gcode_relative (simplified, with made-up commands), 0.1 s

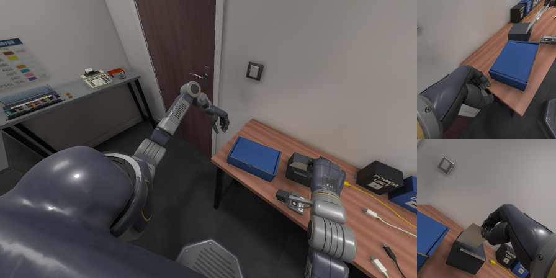R 501 -129 180, 73 4 -68, 68 3 73, 0, tips 15 41 123, 21 52 125, 4 53 124, -13 51 121, -28 51 109. L 559 248 119, -21 -26 -94, -78 63 0, 20, tips 15 -29 125, 21 -64 125, 4 -65 125, -12 -65 121, -27 -67 109. Base. Camera 100 42 600, 58 35 -74, 52 -86 0

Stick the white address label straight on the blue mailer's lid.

T1 G91 G1 X6.8 Y22.0 Z-1.0
T2 G91 G1 X1.5 Y-5.2 Z-1.5 A0.7 B-1.1 C-2.4 S20.4
